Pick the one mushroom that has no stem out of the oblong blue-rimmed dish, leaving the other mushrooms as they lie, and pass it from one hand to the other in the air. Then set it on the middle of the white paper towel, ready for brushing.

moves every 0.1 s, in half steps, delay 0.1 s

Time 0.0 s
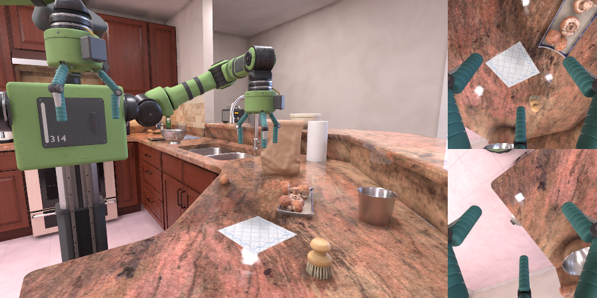C509 R435503364500600500584500554102e369460348 L525524423500600500584500554102e499468488

hold
L508506502500498500500
L522516506500496500466
L547536515500490500500
L571556523500484500500
L590570528500480500500
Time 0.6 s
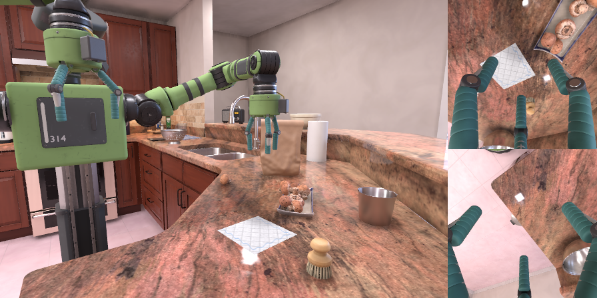C509 R435503364500600500584500554102e369460348 L530527424500600500582500557068e500469488

L599576531500478500500
L596574530500478500500
L590568528500478500500
L574554524499482498500
L554540516499488498500
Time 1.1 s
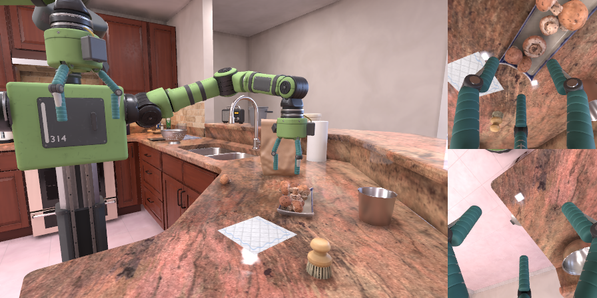C509 R436503364500600500584500554102e369460348 L552544431499600500571501570068e504476481

L532522508499494498500
L515510503
hold
hold
hold
L500502500
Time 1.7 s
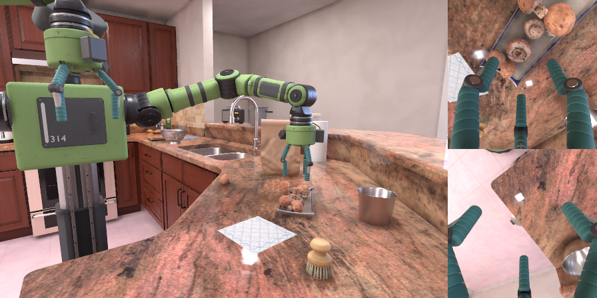C509 R435503364500600500584500554102e369460348 L556547432500600500569500572068e505477479

L502514499503500505500
L506532499504502512500
L506558499504504516500
L504578500505506518500
L500582500503504514500
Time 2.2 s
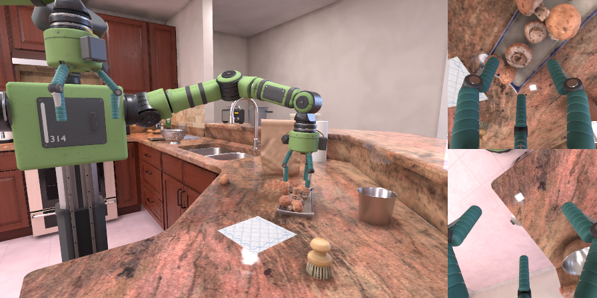C509 R435503364500600500584500554102e369460348 L556556432491600503570504571068e507481471

L496570502
L494550501
L494532501
L496516502
hold
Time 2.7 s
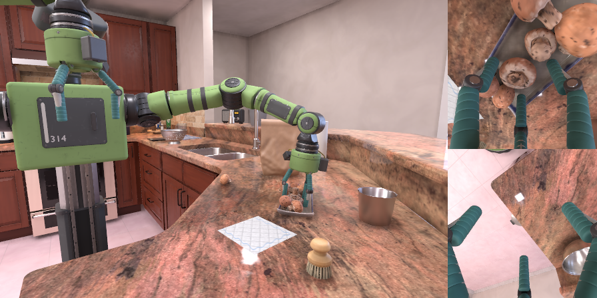C509 R435503364500600500584500554102e369460348 L556567432488599503571506570068e509486468

L502502499
L502500499500500500475
L500500500
hold
hold
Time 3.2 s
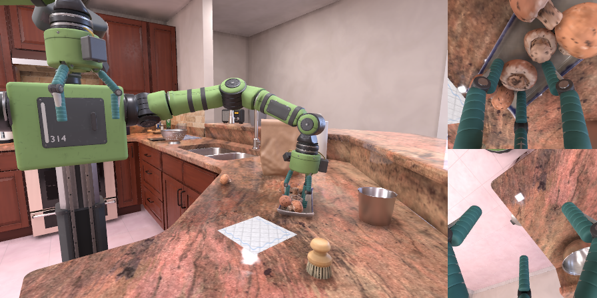C509 R435503364500600500584500554102e369460348 L556567432488599503571506570049e509486468

hold
hold
hold
hold
L500500500500500500506
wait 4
R510500506504500495500 L502482499
R520502512509498491500 L504462498
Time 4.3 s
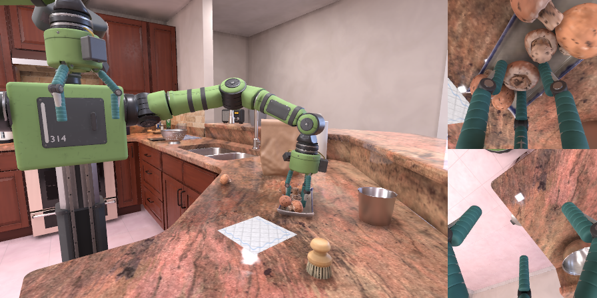C509 R435503364500600500584500554102e369460348 L556567432488599503571506570046e509486468

R537504523516496480500 L504430495495500503500
R549506532521494472500 L501412493490500507500
R560506540528494467500 L488408491480498518500
R562506544529494466500 L475418488472498524500
R564506543529496466500 L464432488466496530500
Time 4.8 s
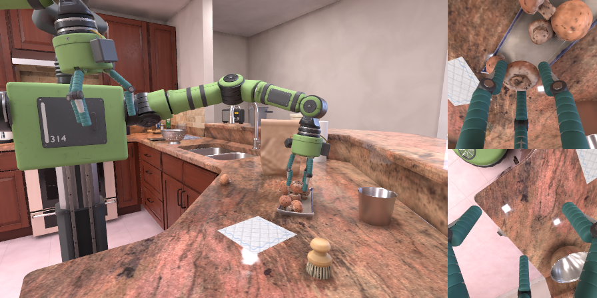C509 R445504370517597515581478555102e370466345 L555551431482598496570516570046e508482471

R564504543529496466500 L458438486464496531500
R563504541529494466500e505542484 L453442485465496532500
R563504541528494464500 L450444484465496532500
R563504541528494464500 L448448483465496532500
R563504541528494464471 L446450484464496531500
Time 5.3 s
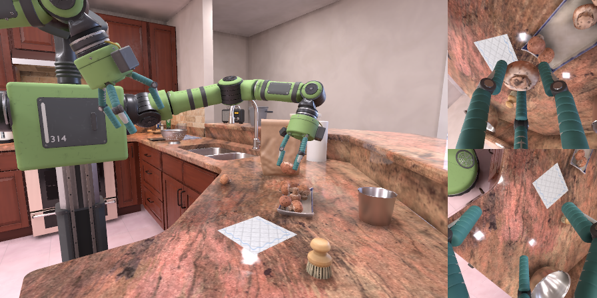C509 R459506380540584536568447550102e371476341 L545537428461587470560549563046e507484480

R563502541529494466500 L444452485464498531500
R563504541529494466500 L442452486464498531500
R563502541529496466500 L442452486464498531500
R563504541529496466500 L442452486465496532500
R562502539528496464500 L444452485463496533500
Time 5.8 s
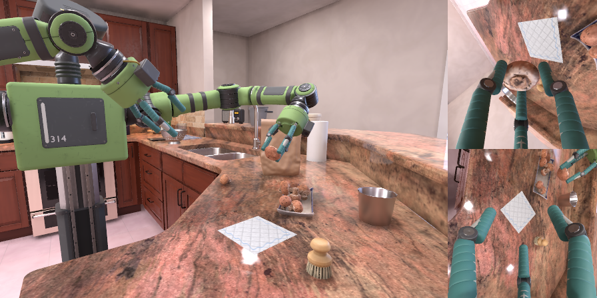C509 R473506389557562555549421538073e376490340 L533527424444565448544576547046e505490491

R560502540528494464500 L444452485463496533500
R560502540528494464500 L445452487464496531500
R561502542529494466500 L443452488464496531500
R560502543529496466500 L443452488464496531500
R559500541529496466500 L443454488464496531500
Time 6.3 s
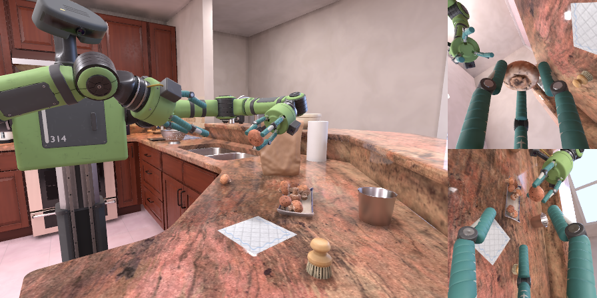C509 R486507397566535567527406522073e382505343 L522517421435537434524593527046e502499499

R553500539528496467500 L449456489466496530500e475572529
R548500538525496471500 L453458489469498526500e475578521
R537498530519498476500 L463468490475498521500e481566510
R523498522514498483500 L474478494483500514500e488548502
R512498509
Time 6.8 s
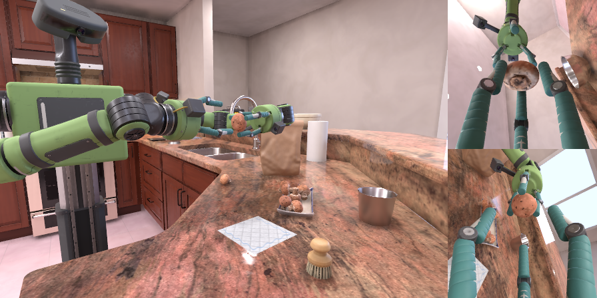C509 R497507406568505573504400503073e392524354 L511508419432505427503600504046e496514505

hold
L499498498
hold
hold
hold
R508500511
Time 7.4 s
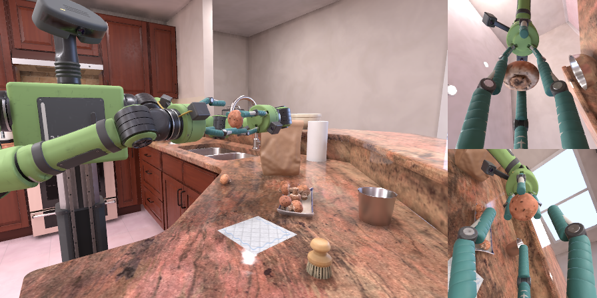C509 R499506407568500574500400500073e393526357 L509506418432500427500600500046e495517506

R520500524
R533498539
R539500547
R537500544
R529500532
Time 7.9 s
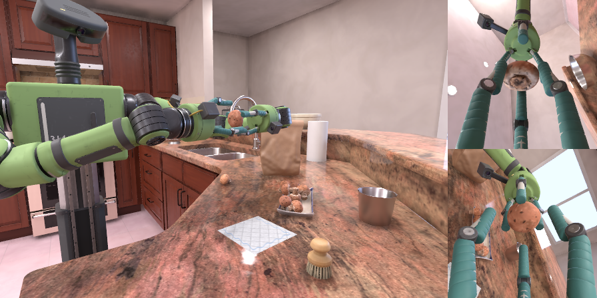C509 R504506414568500574500400500073e398525361 L509506418432500427500600500046e495517506

hold
R505500504
hold
R500500500500500500470
hold
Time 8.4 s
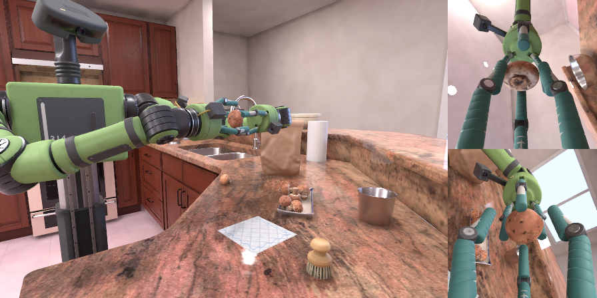C509 R507506416568500574500400500073e401524365 L509506418432500427500600500046e495517506

hold
hold
L500500500
hold
R500500500500500500497
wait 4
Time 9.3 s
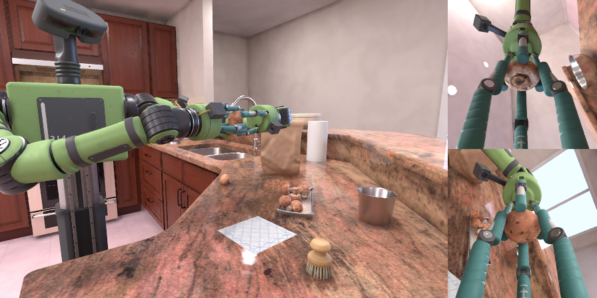C509 R507506416568500573500400500045e401524365 L509506418432500427500600500045e495517506

L500500500500500500525
hold
hold
hold
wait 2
L506500506
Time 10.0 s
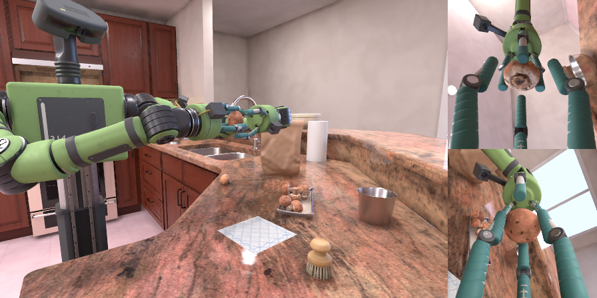C509 R507506416568500573500400500046e401524365 L509506418432500427500600500070e495517506

L514500517e498514496
R501510497 L530498534e500520491
R504526491 L547496554e503520485
R507546480497506506500 L558486562e510512476
R512566471492514515500 L559476563e515500474
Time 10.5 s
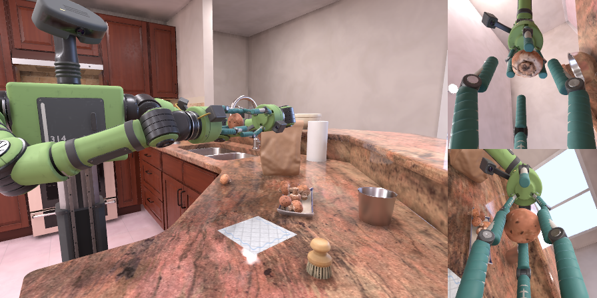C509 R507509415568500573500400500046e401525365 L515506425432500426500600500070e496519504

R514578463486522524500 L548470551e516492475
R513580461484526529500 L531470536e515490481
R512578464482528530500e490444460 L517478518e509492486
R510576465483528532500 L507488508
R511576467481528533500
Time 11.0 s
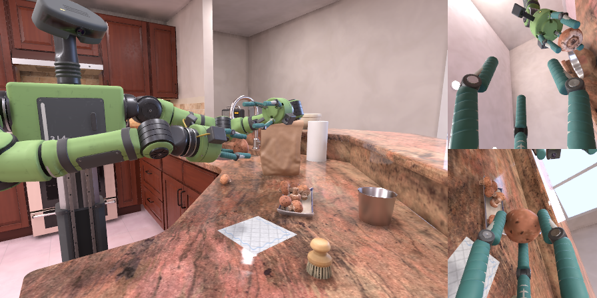C509 R510525408577521560520402509046e398521360 L523500434432500426500600500070e499519499

R510576465481528533500 L501500502
R511576467481528533500
R510578465483530532500
R510578465483530532500
R509578466481530533500
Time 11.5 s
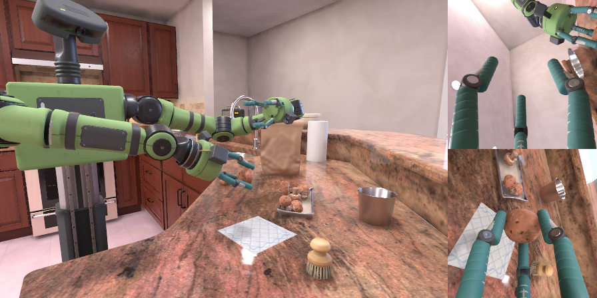C509 R513544400579549535548413514046e403499360 L524500434432500427500600500070e499518499

R508578468483528532500e538464554
R506580469484528529500e535504547
R505578475487522523500e523538533 Le500500500
R503570485491514514500e513556520
R502556492e506554511
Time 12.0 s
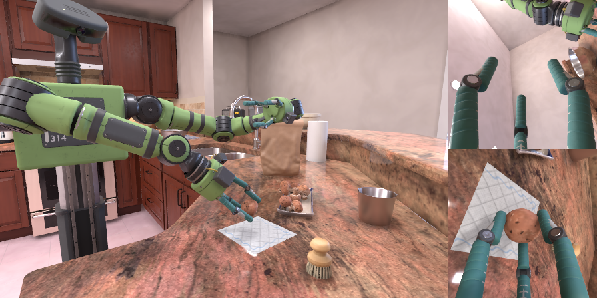C509 R514561394572567515566426513046e409500369 L524500434432500427500600500070e499518499

R501538497499502503500e500542504
R500522500e499524503
R498510501e500514500
hold
hold
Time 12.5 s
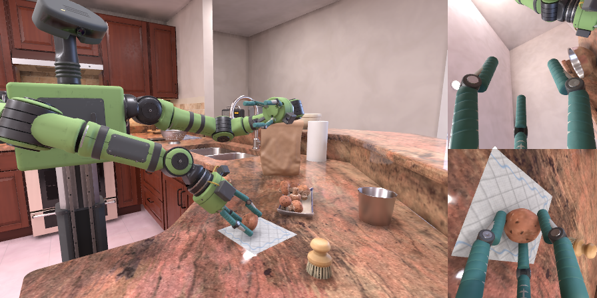C509 R514567394572568514567427513046e409505369 L524500434432500427500600500070e499518499

R500500500
hold
R500500500500502500510
R500500500500500500509
hold
R500500500500500500500
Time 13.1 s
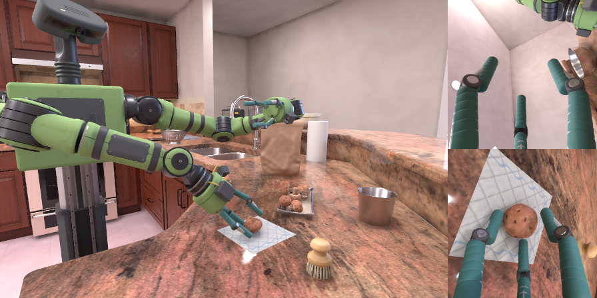C509 R514567394572568514567427513055e409506369 L524500434432500427500600500070e499518499

R495492498
R483478498
R467452493
R449422489
R439402488500500500524
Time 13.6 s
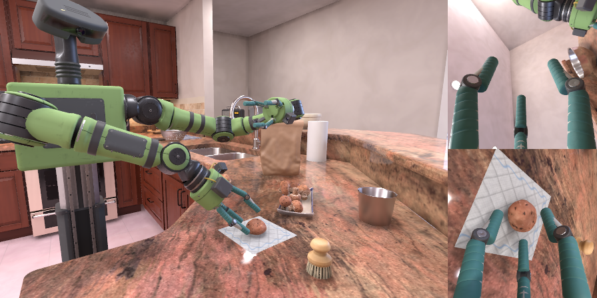C509 R512564393572568514567427513055e407502366 L524500434432500427500600500070e499518499

R440394489
R450408491
R466432496
R478460498
R491482500
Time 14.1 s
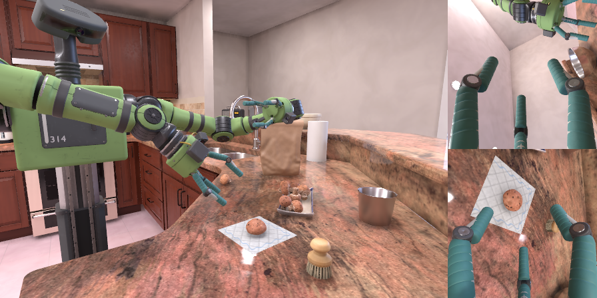C509 R500543391572568513567427513079e398485356 L523500434432500427500600500070e499518499

R497494499
hold
hold
hold
hold
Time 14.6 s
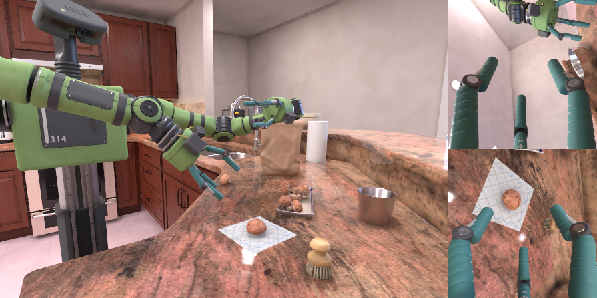C509 R499541391572568514567427513079e396484355 L524500434432500427500600500070e499518499

hold
hold
R500500500
hold
hold
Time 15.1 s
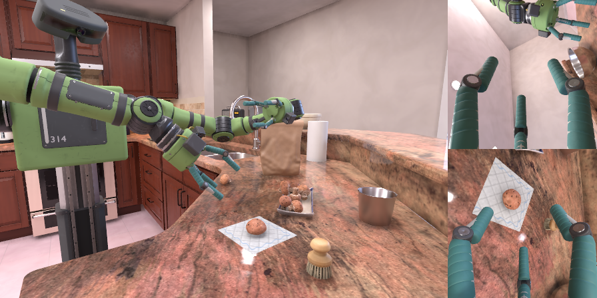C509 R499541391572568514567427513079e396484355 L524500434432500427500600500070e499518499

done
